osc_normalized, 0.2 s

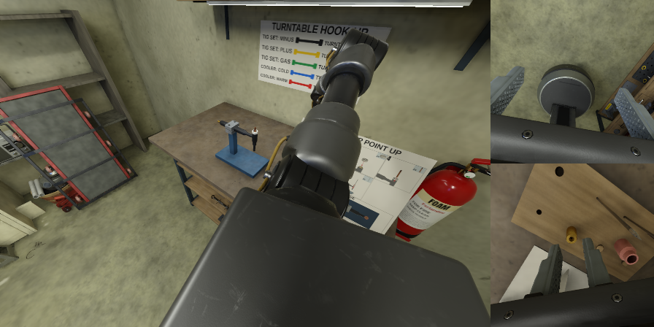R 66 -852 937, -1 0 -100, -84 -55 1, 26. L 627 86 1104, 0 0 -100, 0 -100 0, 110. Base. Head -66 43. Camera 84 -76 1444, 30 -67 -68, -91 -41 0

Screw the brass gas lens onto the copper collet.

[0.000, 0.000, 0.000, 0.000, 0.000, 0.000, 0.53, 0.000, 0.000, 0.000, 0.000, 0.000, 0.000, -1.00, 0.000, 0.000, 0.000, 0.000, 0.000]
